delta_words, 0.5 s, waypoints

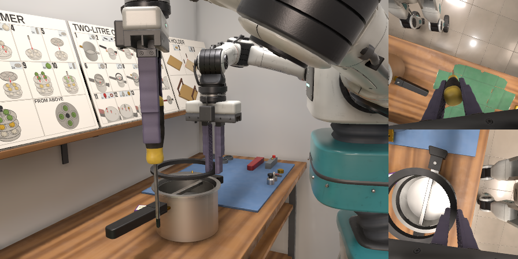R 43 233 821, 0 100 0, 89 0 -46, 15. L -62 84 491, 0 100 0, 0 0 -100, 29. Base. Camera 412, 0 16 99, 100 3 0

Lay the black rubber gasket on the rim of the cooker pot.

R right 1 down 36 ccw 1 close 15 L right 0 close 29 B500500500
